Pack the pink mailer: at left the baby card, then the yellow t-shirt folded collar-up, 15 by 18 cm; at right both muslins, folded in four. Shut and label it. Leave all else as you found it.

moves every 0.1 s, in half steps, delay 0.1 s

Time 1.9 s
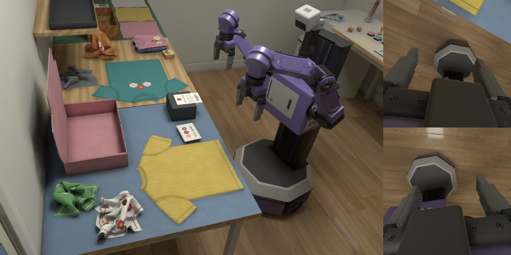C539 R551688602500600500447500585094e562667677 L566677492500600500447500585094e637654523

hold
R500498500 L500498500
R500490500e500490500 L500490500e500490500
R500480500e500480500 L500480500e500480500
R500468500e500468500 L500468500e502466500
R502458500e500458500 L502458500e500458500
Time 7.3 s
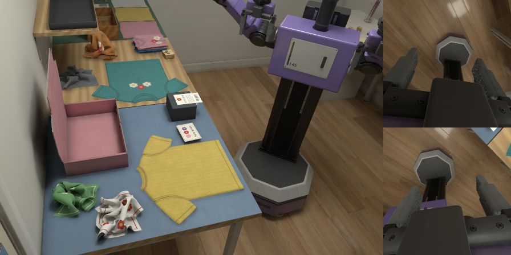C539 R569625544500600500409500542094e537604613 L641614460500600500410500543094e684592523

B529500500
B538500500
B546500500
L500502498 B553500500
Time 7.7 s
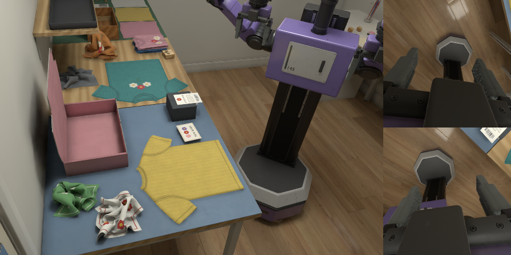C539 R563625530500600500409500542094e531605600 L634614446500600500410500543094e678592510

B559500500
B564500499
B568500499
B571500500
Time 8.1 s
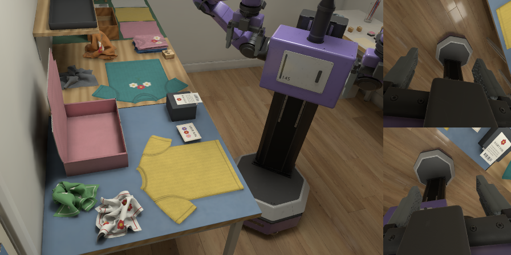C539 R551625506500600500410500543094e520604576 L623614423500600500410500543094e666592486

B572500500
B571500500
B570500500
B567500500
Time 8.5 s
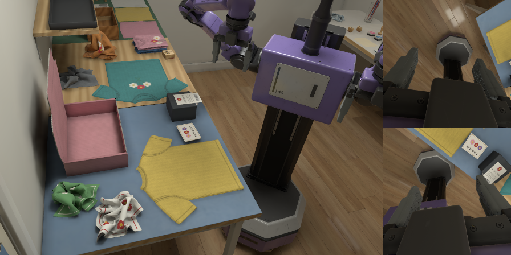C539 R538625479500600500409500543094e507604549 L610615395500600500410500543094e654592459

B563500500
B557500500
B551500500
B543500500
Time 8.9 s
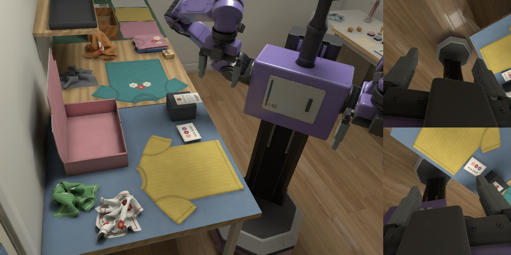C539 R527626456500600500410500543094e496604527 L599615372500600500410500543094e643592437

B535500500
B525500500
B516500500
R503498505 B507500499
